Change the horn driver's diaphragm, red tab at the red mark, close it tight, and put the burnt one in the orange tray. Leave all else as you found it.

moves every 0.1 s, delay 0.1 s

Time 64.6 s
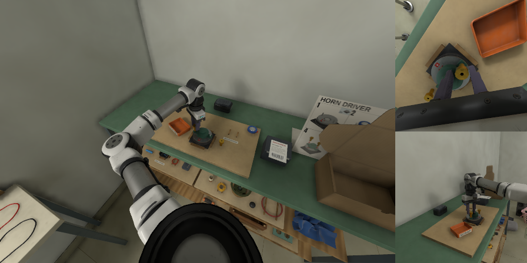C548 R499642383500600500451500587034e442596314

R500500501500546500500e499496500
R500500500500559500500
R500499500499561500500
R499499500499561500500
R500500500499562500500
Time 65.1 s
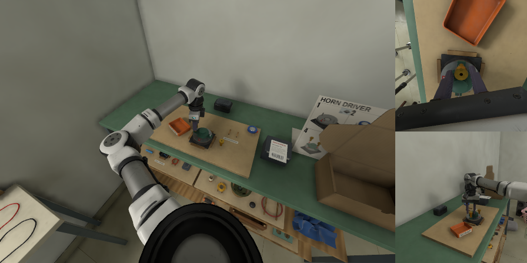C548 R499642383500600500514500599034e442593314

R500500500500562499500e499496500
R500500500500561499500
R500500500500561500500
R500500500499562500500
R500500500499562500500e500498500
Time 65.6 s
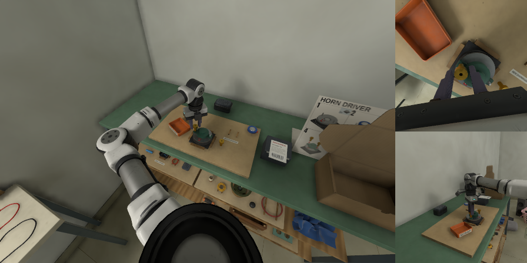C548 R499642383500600500597500524034e441590314

R500500500499561500500
R500500500500561500500
R500499500500561500500
R500500500499561500500
R500500500499562500500
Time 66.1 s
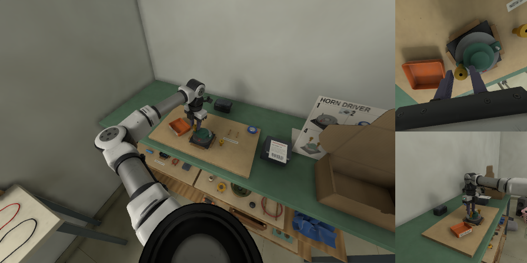C548 R499643383500600500566501425034e441588314

R500500501499562500500e500500500
R500500500499561500500
R500500500499561500500
R500499500499561500500
R500500500499561500500
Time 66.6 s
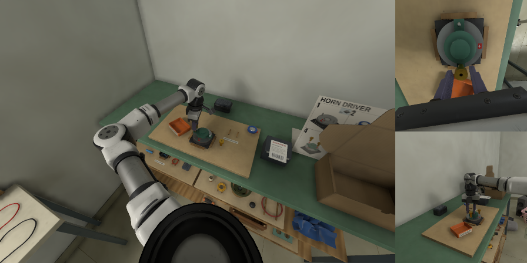C548 R499642383499600500463500407034e441586314

R500501500499562500500
R500500500499562500500e500500500
R500499500499557500487
R500500500500537500500
R500500500500515500500
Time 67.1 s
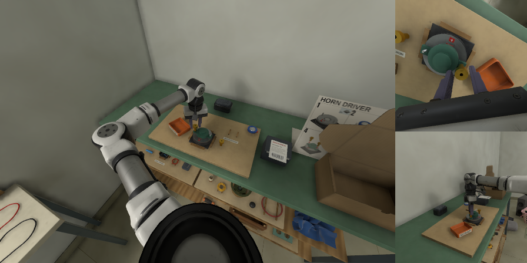C548 R499642383500600500401500488034e441584314

hold
hold
hold
R500500500500496500500
R500500500500478500500
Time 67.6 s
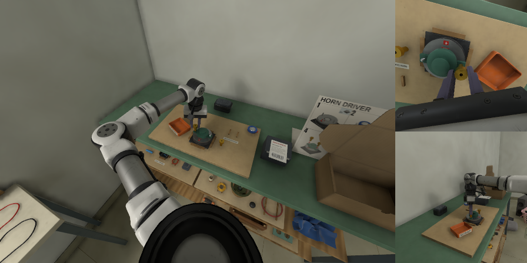C548 R499642383499600500400499501026e441584314

R500500500501458500500
R500500500501447500500
R500499500501444500500
R500499500501444500500e501505501
R500499500501444500500
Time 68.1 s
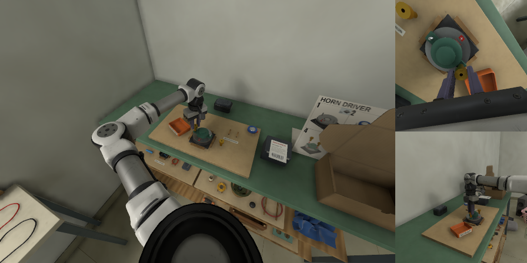C548 R499642383499600500422499437026e441584314

R500499500501444500500
R500499500501444500500
R500499500501444500500
R500499500501444500500
R500499500501444500500e500506499
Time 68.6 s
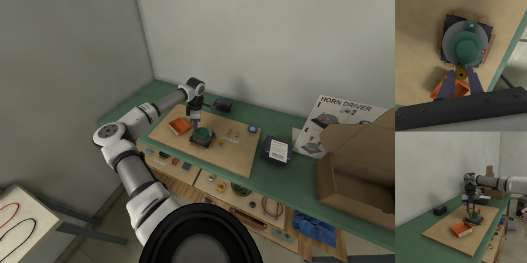C548 R499641383500600499510499401026e441585314

R500499500501444500500
R500499500501444500500
R500499500501444501500
R500499499501444501500
R500499499501444500500
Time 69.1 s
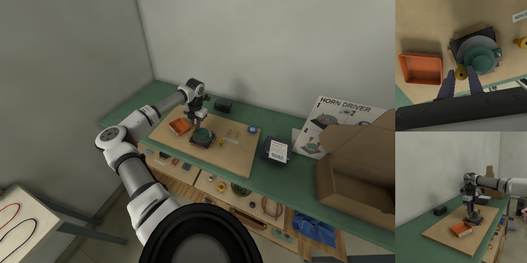C548 R499642383500600500589500455026e441588314

R500500500501444500500e500507499
R500500500500448500500
R500500500500467500500
R500499500500487500500
hold
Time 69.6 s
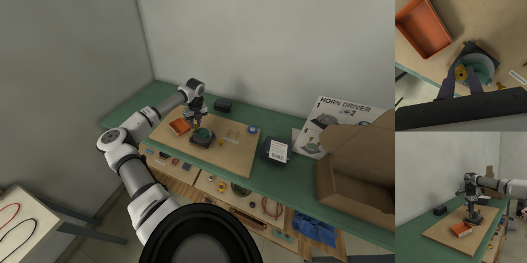C548 R499642383500600500593500537026e441590314

R500500500
R500499500
R500491500
R501481499500499500500
R504477496500498500500
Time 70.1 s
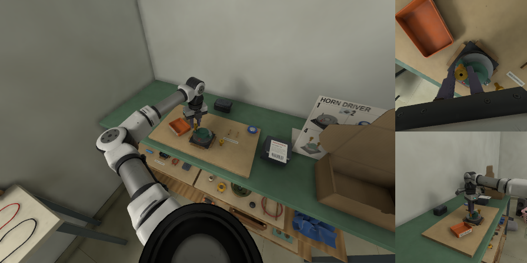C548 R499640383500600500591500541026e441590314

R509479491500496500500
R519491480500492500500
R529503470500487500500
R535512462500484500500
R538515459500483500500
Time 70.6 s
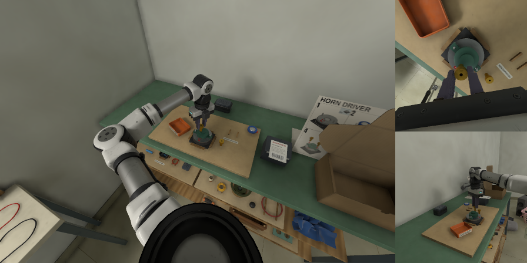C548 R508635374500600501584500554026e441587314

R539516458500483500500e507515504
R538517461499483500500e510517506
R530522469499486500500
R520526478500491500500
R510527489500495499500
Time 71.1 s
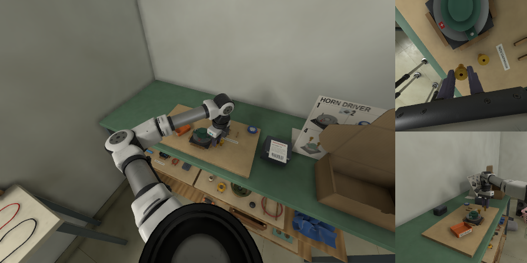C548 R525644355499600500566501575026e444594316

R503525496
R500519500
R500511500
R500505500
hold
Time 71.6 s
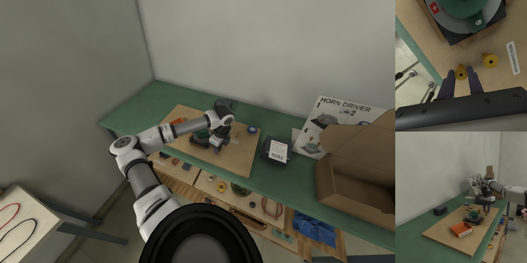C548 R527654353500600500564500577026e445600315

hold
R500500500
hold
hold
hold
R500500500500500500516
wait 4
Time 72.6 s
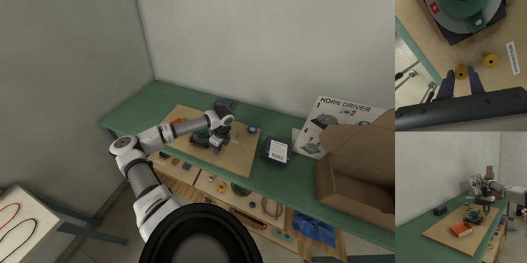C548 R527654353500600500564500577036e445600315

hold
R500497500
R500488500
R498480503503503500514
R493478510509511500500
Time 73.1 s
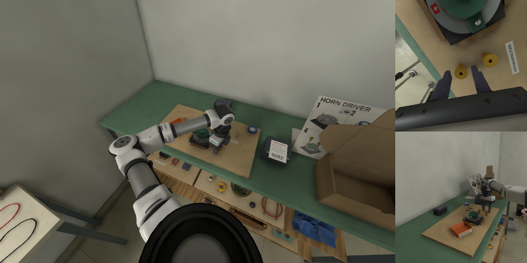C548 R527652353500600500564500577042e445599315

R487480517516519501500
R483486522522525502500
R480490526526529505500
R479492528527530508500
R479491527528529510500
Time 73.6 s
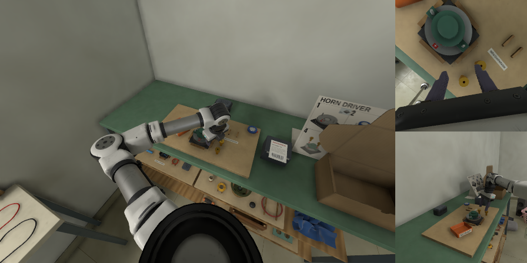C548 R520643362502596529586483548056e436592308

R479490527528527512500
R479490525527525514500
R482491522524521515500
R487493516519515512500
R494496508511508507500
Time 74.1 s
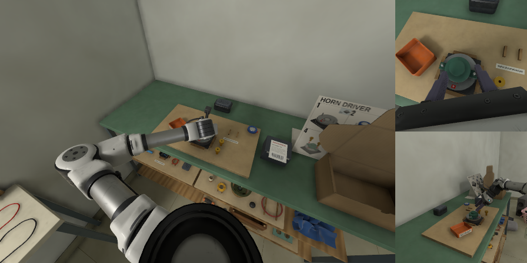C548 R510639375507573568600494497056e425587295

R498499502
hold
hold
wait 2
R499500501
hold
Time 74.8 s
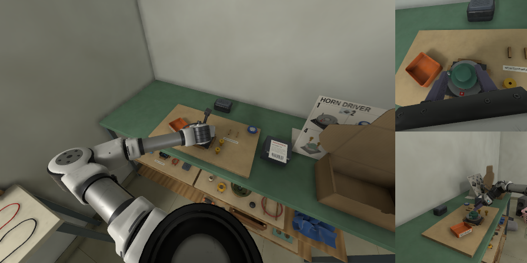C548 R509638377507566575599501489056e424587293

hold
hold
R501507503
R502515506500500499500
R503518507
R502515506
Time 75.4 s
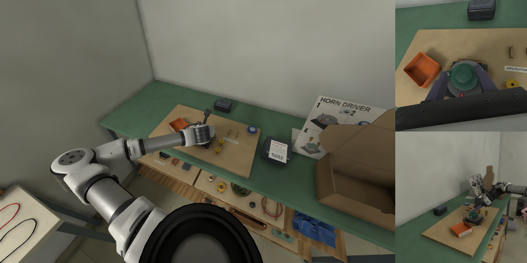C548 R509640378508566575599500490056e425589294

R501509503
hold
hold
R499500500500499500476
hold
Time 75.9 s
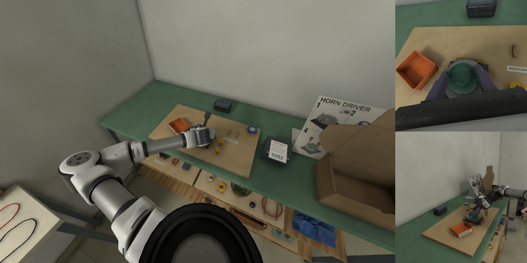C548 R509645380508566575599500490056e425592294

hold
hold
hold
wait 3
R500490500e500489502
R500479500
